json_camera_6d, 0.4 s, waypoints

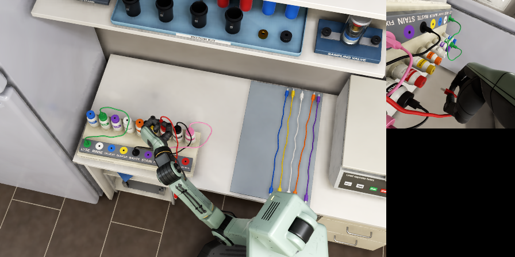R -122 -35 1726, 34 -73 59, -94 -30 18, 0, tips 23 43 128, 25 69 130, 8 54 76, -14 52 68. Base. Camera 2530, -2 -41 -91
{"arm": {"position": [-0.122, -0.035, 1.726], "rotation": [-0.047, 0.614, 0.788, -0.938, -0.299, 0.178], "gripper": 0.000, "thumb": [0.023, 0.043, 0.128], "index": [0.025, 0.069, 0.130], "middle": [0.008, 0.054, 0.076], "ring": [-0.014, 0.052, 0.068]}, "base": [0.000, 0.000, 0.000]}

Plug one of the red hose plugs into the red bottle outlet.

{"arm": {"position": [-0.117, -0.050, 1.737], "rotation": [-0.042, 0.605, 0.795, -0.938, -0.299, 0.177], "gripper": 0.000, "thumb": [0.026, 0.068, 0.113], "index": [0.030, 0.044, 0.113], "middle": [0.008, 0.054, 0.076], "ring": [-0.014, 0.052, 0.068]}, "base": [0.000, 0.000, 0.001]}
